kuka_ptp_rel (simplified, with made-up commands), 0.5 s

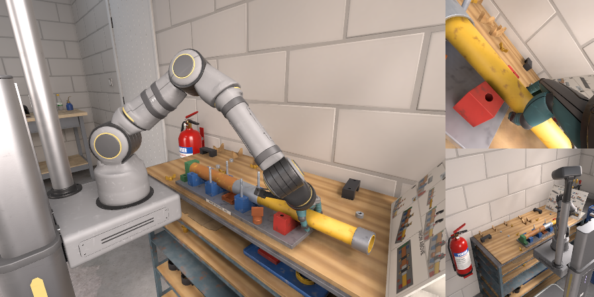R joints 41 46 -30 98 -90 -55 53, 371 -383 49, 14 -5 -99, 99 1 14, 9, tips 13 25 103, 17 50 104, 4 43 104. Torso joints 575. Base. Camera -129 -632 411, 63 72 -28, 74 -67 -4

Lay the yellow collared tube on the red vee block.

PTP_REL {A1 -0.90, A2 -1.43, A3 0.17, A4 2.52, A5 0.69, A6 0.84, A7 -1.20}
GRIP(0.0)
SET_thumb({thumb_x -1.5, thumb_y 0.8, thumb_z -1.4})
